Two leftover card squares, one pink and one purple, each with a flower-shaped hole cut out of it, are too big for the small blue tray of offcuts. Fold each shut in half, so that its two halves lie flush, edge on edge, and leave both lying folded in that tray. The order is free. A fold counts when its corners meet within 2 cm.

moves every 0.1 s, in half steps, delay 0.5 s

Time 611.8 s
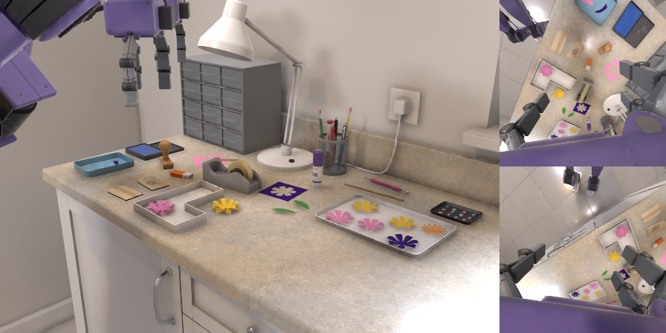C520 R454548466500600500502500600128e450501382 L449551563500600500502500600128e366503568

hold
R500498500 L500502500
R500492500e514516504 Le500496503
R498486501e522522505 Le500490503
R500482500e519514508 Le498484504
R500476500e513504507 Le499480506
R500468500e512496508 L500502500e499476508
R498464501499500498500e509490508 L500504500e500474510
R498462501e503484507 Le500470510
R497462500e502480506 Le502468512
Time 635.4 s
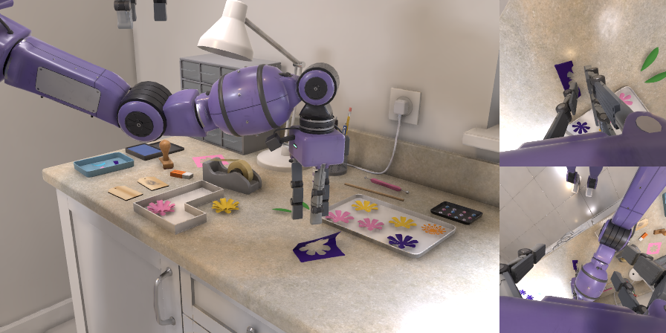C520 R454518465500600500502500600128e451490388 L530607476500600500476500597020e449562494

L505520478
L505522478
L503526482
L504528486
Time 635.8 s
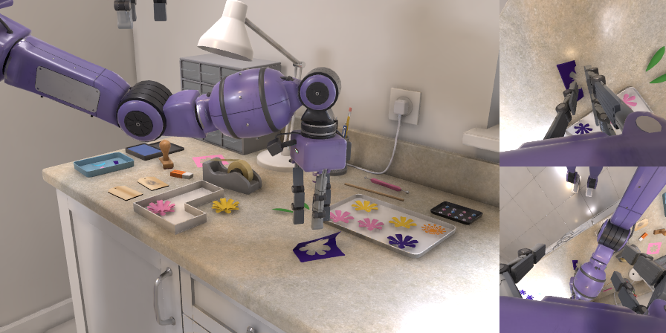C520 R454518466500600500502500600128e451490388 L531609474500600500476500597020e450561493

L502526490
L501522492
L501522494
L500518497
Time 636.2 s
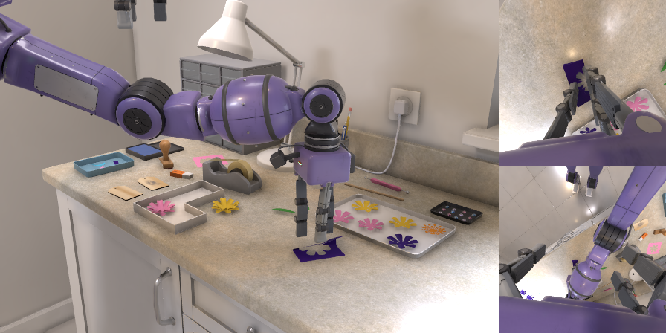C520 R454518466500600500502500600128e451490388 L532614469500600499476500597020e450559489

L502512499
L500510500
L500496500
L500482503498500501540
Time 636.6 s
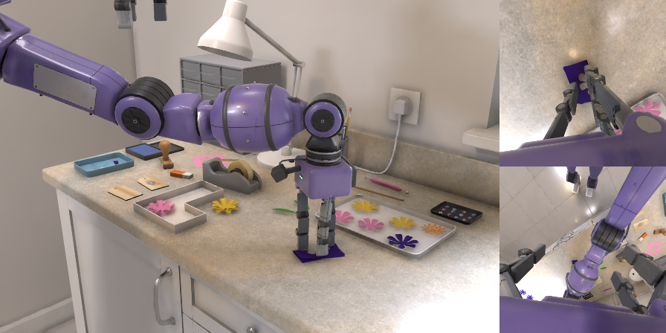C520 R454518466500600500502500600128e451490388 L532619467500600500476500597020e450558487

L502472503
L504470502500506500540
L501482502500530500540
L500494500500558500540
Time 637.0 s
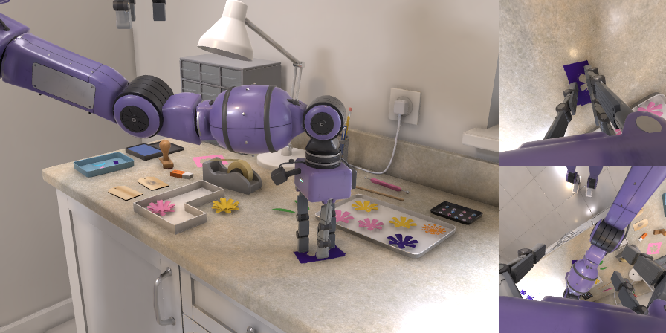C520 R453518466500600500502500600128e451490388 L533620467500600500476500597020e451557486

L500502500500582500540
L502500499500596500540
L500500500500602500540
L498500501500604500534
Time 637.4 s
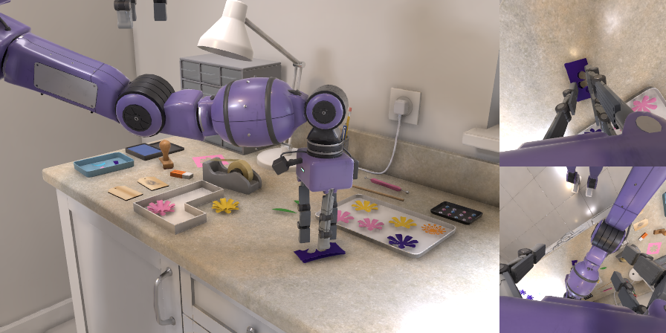C520 R454518466500600500502500600128e451490388 L533615467500600499481501598027e451557487

L498500501500600500500
L500500500500594500500
L500502500500574500500
L500500500500548500500
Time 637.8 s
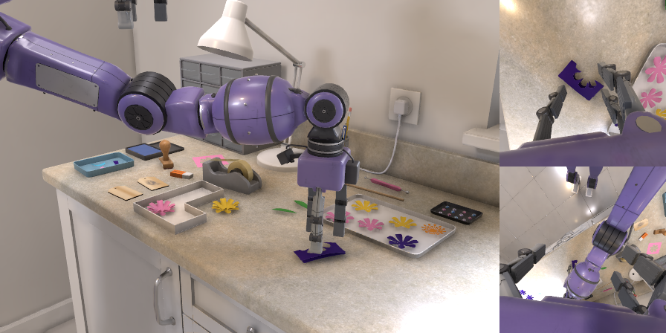C520 R454518466500600500502500600128e451491388 L533615467500600500543500590075e451556488

L500500500501524502500
hold
hold
hold
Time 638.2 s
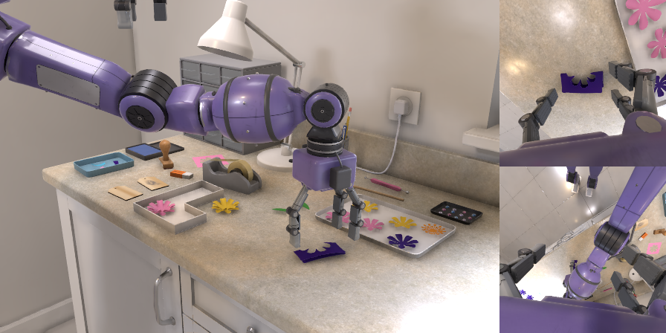C520 R454518466500600500502500600128e451490388 L533614467500600500589500546102e452556490

L499508498499498498500
L499524496499494498500
L498536494497492500500
L499536496
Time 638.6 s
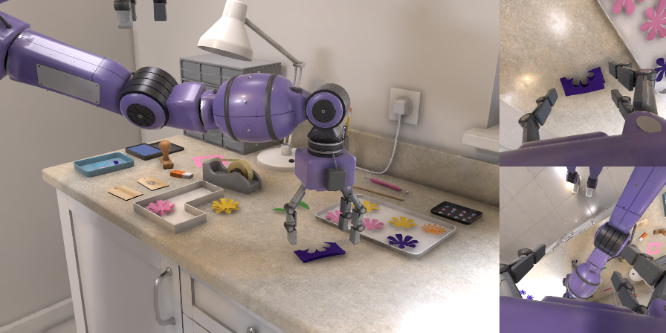C520 R454518466500600500502500600128e451490388 L533615467499600501597500524102e452554490

L499532498500498500500
L500522500
L500516500
L500514500
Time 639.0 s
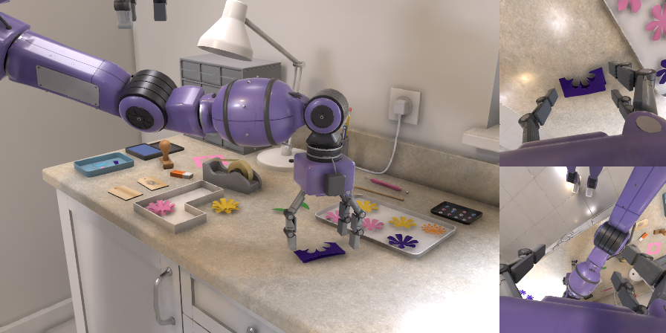C520 R454518466500600500502500600128e451490388 L533618466500600500596500526102e452556490

L500510500
hold
L500508500500500500490
L500506500500500500490
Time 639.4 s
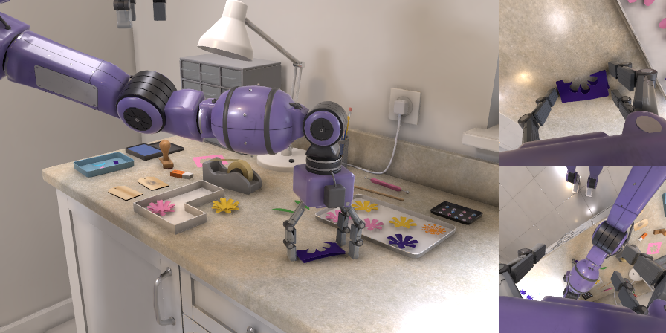C520 R454518466500600500502500600128e451490388 L533622466500600500596500528102e451556488

L500506500500500500490
L500506500500500500490
L500510500500500500490
L500508500500500500490
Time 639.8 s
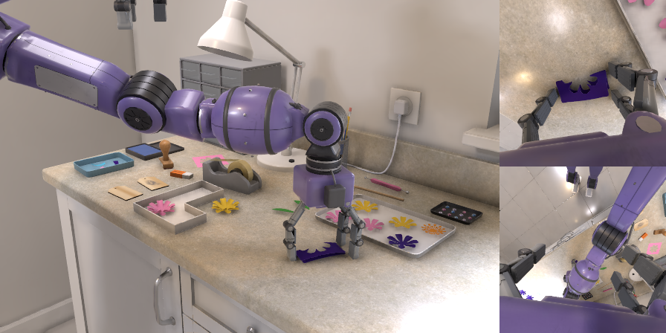C520 R454518466500600500502500600128e451491388 L533622466500600500596500528103e452556488

L500510500500500500490
hold
L500512500
L500510500
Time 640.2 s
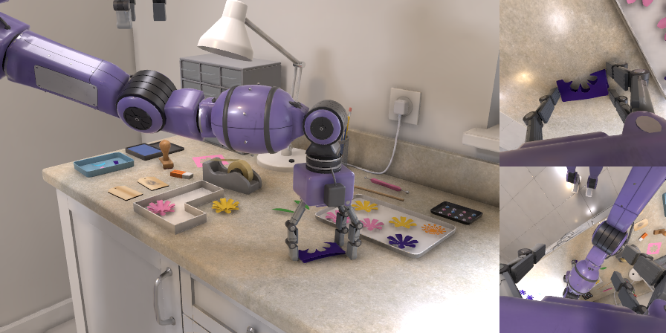C520 R453518466500600500502500600128e451491388 L533622466500600500596500528092e452556488

hold
hold
L499490506502498499500
L500468513502496496500
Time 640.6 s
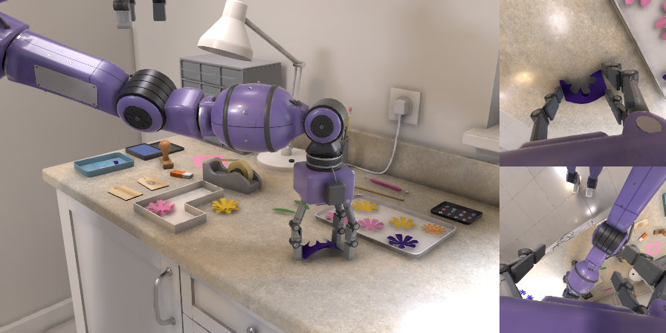C520 R453518465500600500502500600128e451491388 L533621466500600500596500528080e452555488

L498450527504492489500
L491446543509488483500
L478452562511490478500
L468458575511492476500
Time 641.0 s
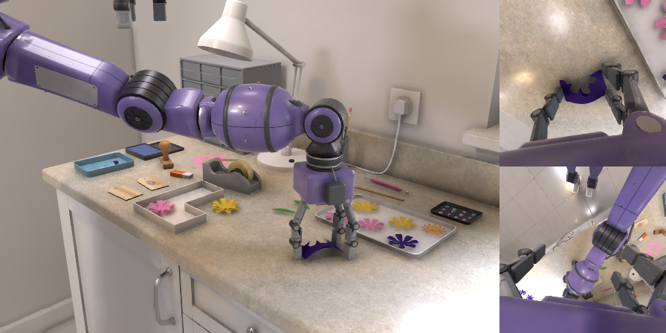C520 R454518466500600500502500600128e451491388 L533621466500600500596500528079e452556488

L454470583510496474500
L442476585510500474500
L435482585508502475500
L431486583505504478500
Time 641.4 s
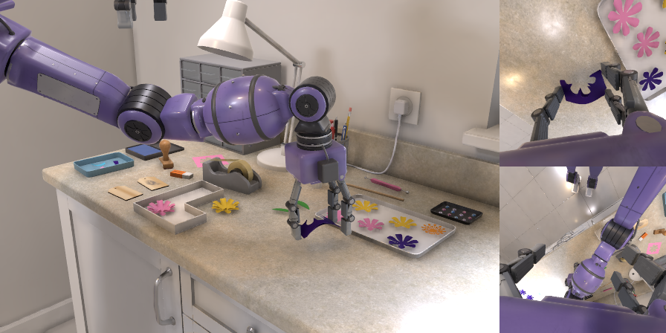C520 R454518465500600500502500600128e451490388 L532612471508600504594491533078e448564497

L427492582502504480500
L424496578500506484500
L422498575500506487500
L422498572498506488500e402528566
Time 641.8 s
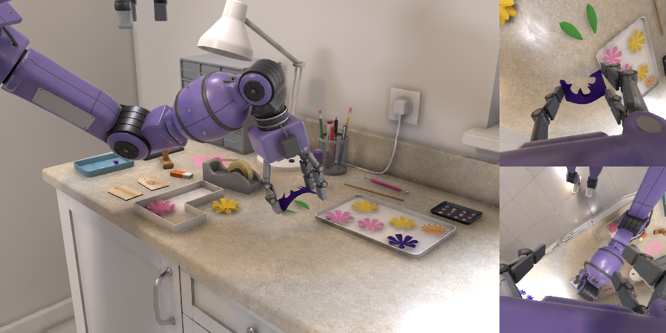C520 R454518466500600500502500600128e451491388 L521603490531594513588467534078e436579516

L419500572497506490500e397524560
L418500571497506493500
L417502569498504494500
L416502567496504495500
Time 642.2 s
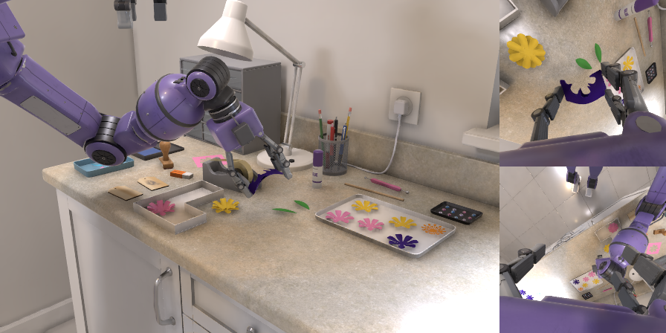C520 R454518466500600501502499600128e451490388 L504601507545588513583453530078e417589535

L414504566496504498500e389500537
L416504565496504501500e392498528
L415504563495504504500e393492524
L413504564495502504500e394486518
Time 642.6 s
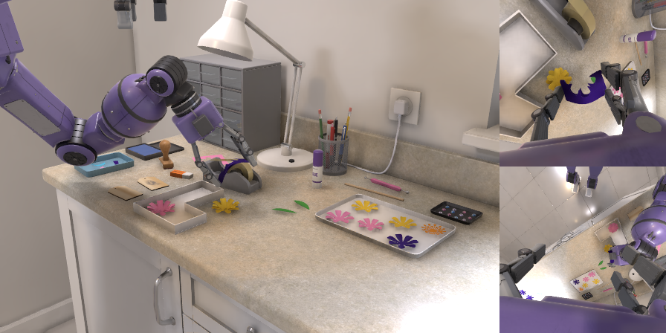C520 R454518466500600500502500600128e451491388 L486600522553585508580447528078e395594549

L412504563495500507500e398484513
L411504561496500508500e405482507
L412506560496498511500
L412508560494496512500
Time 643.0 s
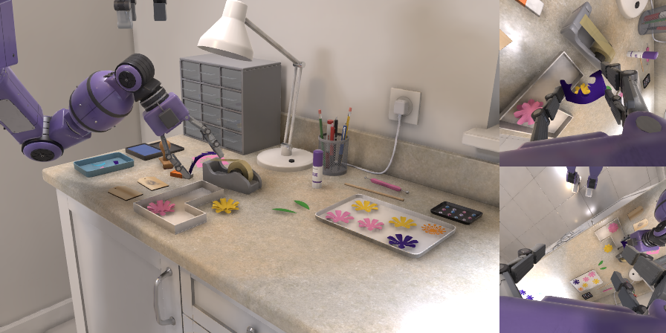C520 R454518466500600500502500600128e451490388 L468601536554584504580447527078e370595557

L413506562496496514500
L411506561497494515500e431474497
L411508561497492518500e441474496
L411510561498490522500e446466503
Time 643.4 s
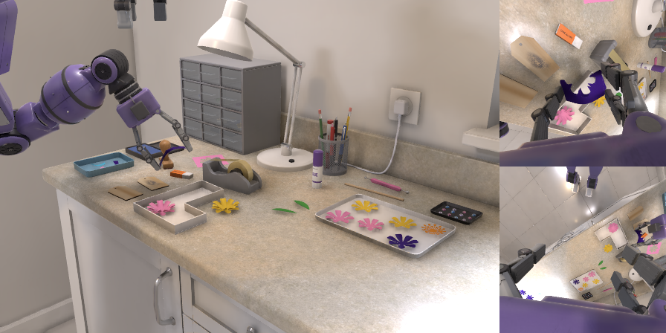C520 R454518466500600500502500600128e451490388 L448602550551586500583451528078e347591560

L411508561497486525500e442436521
L412510560497480528500e449430526
L421512558495478529500e461424531
L432510552497476528500e474426531
